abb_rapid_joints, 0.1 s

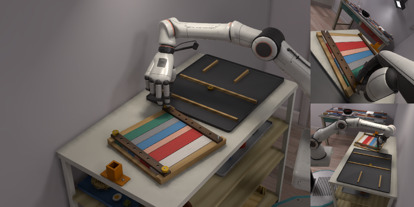R joints 9 49 50 2 111 -140, 726 30 72, -1 4 -100, -4 100 4, 8, tips 21 51 177, 33 81 178, 8 79 176, -14 57 94, -30 56 85. Torso joints 379. Base. Camera 140 1529 1132, 33 -77 -55, -93 -36 -4
MoveAbsJ [9.2,49.0,49.8,2.4,110.7,-139.9], vmax, fine, tool0;
g_MoveTo 7.6;
Set_thumb [21.0,51.3,176.9];
Set_index [33.4,81.4,177.7];
Set_middle [8.5,79.2,175.9];
Set_ring [-13.9,57.1,93.7];
Set_little [-30.2,55.7,84.7];
Set_torso [378.7];
Set_base [0.0,0.0,0.0];

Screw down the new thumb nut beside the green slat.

MoveAbsJ [10.0,40.9,64.2,12.6,92.5,-125.1], vmax, fine, tool0;
g_MoveTo 9.4;
Set_thumb [21.4,52.1,176.6];
Set_index [33.5,81.5,178.4];
Set_middle [9.1,83.4,179.4];
Set_ring [-13.9,57.1,94.1];
Set_base [0.0,0.1,0.0];
